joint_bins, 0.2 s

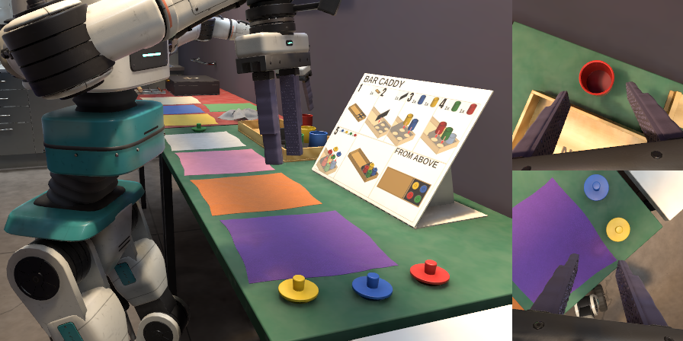R joints 90 55 -68 108 -91 109 -105, 456 -282 198, 13 -5 -99, -40 -92 0, 51. L joints -29 102 12 62 93 -61 37, 417 778 111, 22 35 -91, 84 -54 -1, 77. Torso joints 362. Base. Camera 513 -923 361, -15 95 -29, 99 16 1

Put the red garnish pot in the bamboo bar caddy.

128 128 128 128 128 128 128 102 114 133 132 120 139 134 124 153 128 128 128 128
